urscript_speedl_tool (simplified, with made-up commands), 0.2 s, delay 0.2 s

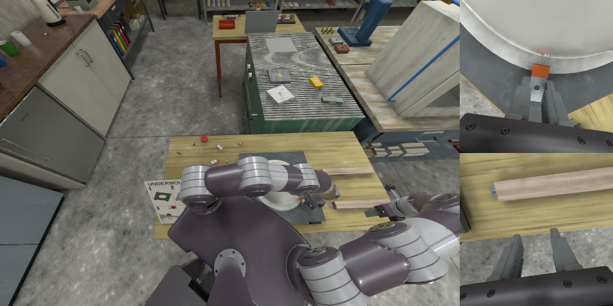R 688 787 113, 0 100 0, 99 0 11, 42. L 412 860 179, -1 100 0, 68 1 73, 21. Base. Head 34 60. Camera 941, 0 87 50, 100 0 0

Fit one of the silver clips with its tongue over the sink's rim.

right: speedl(in_tool([0.000, 0.000, 0.000, 0.00, 0.00, 0.00]), a=5)
right: rq_move(141)
left: speedl(in_tool([-0.001, 0.002, 0.041, 0.00, 0.00, 0.00]), a=5)
left: rq_move(255)
set_base([0.000, 0.000, 0.00])
set_head([0.00, 0.00])
